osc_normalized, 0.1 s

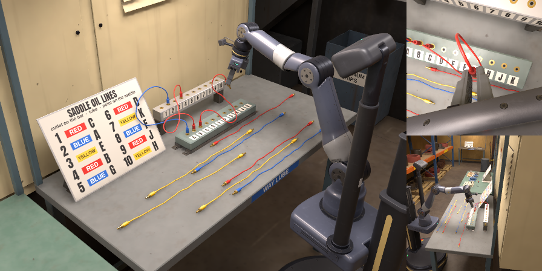R 639 84 1068, 22 21 -95, 67 -74 0, 10. Base. Camera -729 1206 1937, 68 -49 -54, -59 -81 0

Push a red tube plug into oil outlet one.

[0.058, 0.156, 0.037, 0.051, -0.067, -0.087, 1.00, 0.000, 0.000, 0.000]
